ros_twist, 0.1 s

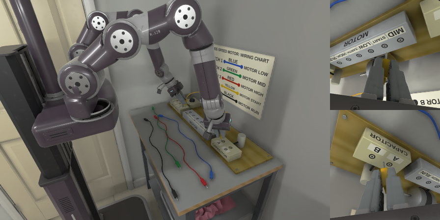R 526 -252 142, 41 18 -89, -65 75 -15, 11. L 536 93 142, 46 -28 -84, 64 76 9, 11. Base. Camera 97 -730 610, 31 82 -49, 92 -39 -6

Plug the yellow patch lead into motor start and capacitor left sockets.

right_twist: {linear: {x: 0.107, y: 0.086, z: -0.091}, angular: {x: 0.93, y: -0.30, z: -0.33}}
right_gripper: {position: 0.000}
left_twist: {linear: {x: 0.088, y: -0.055, z: -0.103}, angular: {x: -0.50, y: -0.15, z: 0.25}}
left_gripper: {position: 0.000}
cmd_vel: {linear: {x: 0.000, y: 0.000}, angular: {z: 0.00}}
